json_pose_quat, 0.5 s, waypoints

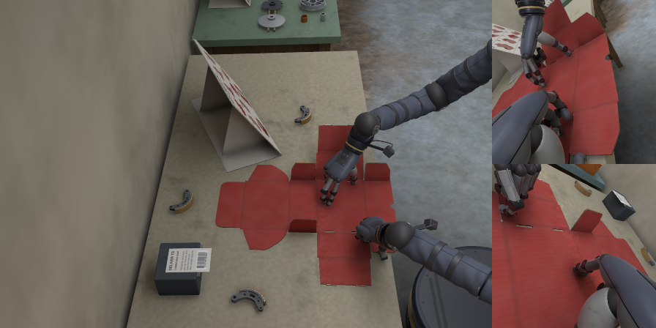R 549 -37 15, 3 1 -100, 72 69 3, 96, tips 13 -12 122, 23 104 125, 6 106 125, -10 40 66, -21 39 60. L 466 153 4, 4 -9 -100, -39 92 -10, 33, tips 15 -13 108, 16 -78 108, 6 -43 74, -10 -40 66, -21 -39 60. Base. Camera 667 1131 1251, 10 -72 -69, -100 -7 -7
{"right": {"position": [0.549, -0.037, 0.015], "rotation": [0.012, 0.391, 0.920, 0.011], "gripper": 0.096, "thumb": [0.013, -0.012, 0.122], "index": [0.023, 0.104, 0.125], "middle": [0.006, 0.106, 0.125], "ring": [-0.010, 0.040, 0.066], "little": [-0.021, 0.039, 0.060]}, "left": {"position": [0.466, 0.153, 0.004], "rotation": [0.012, -0.200, 0.979, -0.046], "gripper": 0.033, "thumb": [0.015, -0.013, 0.108], "index": [0.016, -0.078, 0.108], "middle": [0.006, -0.043, 0.074], "ring": [-0.010, -0.040, 0.066], "little": [-0.021, -0.039, 0.060]}, "base": [0.000, 0.000, 0.000]}

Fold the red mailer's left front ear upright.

{"right": {"position": [0.545, -0.037, 0.001], "rotation": [0.002, 0.388, 0.922, -0.002], "gripper": 0.087, "thumb": [0.019, -0.008, 0.123], "index": [0.024, 0.106, 0.124], "middle": [0.008, 0.103, 0.127], "little": [-0.021, 0.039, 0.059]}, "left": {"position": [0.466, 0.127, 0.046], "rotation": [0.011, -0.202, 0.978, -0.051], "gripper": 0.026, "thumb": [0.017, -0.019, 0.105], "index": [0.016, -0.078, 0.107]}}
